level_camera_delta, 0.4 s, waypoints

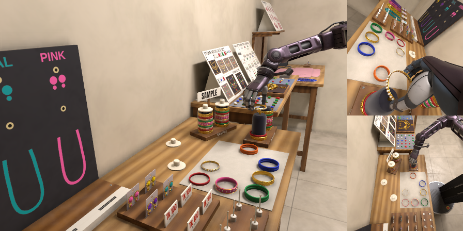R 317 297 951, -1 100 0, -82 0 -58, 61, tips 13 3 105, 18 76 105, 3 76 105, -11 71 102, -23 72 92. Base. Camera 454, -1 32 95, 100 4 0

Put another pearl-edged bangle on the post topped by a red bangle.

R517509515500501500485t501511500i500491500m500498500r500501500 B500500500
